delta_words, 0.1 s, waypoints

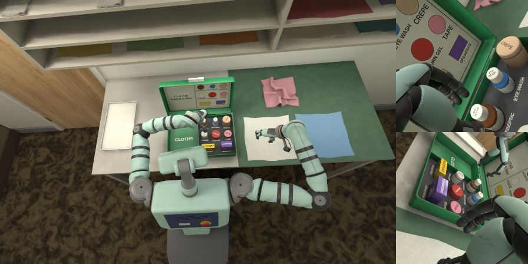R 267 1028 390, 0 100 0, -91 0 42, 48, tips 13 9 104, 18 69 106, 3 70 105. L -45 1065 528, 0 100 0, -44 0 -90, 36, tips 12 -15 105, 18 -64 106, 3 -64 105. Base. Camera 1209, -7 92 39, 100 7 0

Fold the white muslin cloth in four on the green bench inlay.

R up 21 near 2 tipaway 0 open 1t500500500i500500500m500500500 L up 22 near 1 open 1t500500500m500500501 B500499500
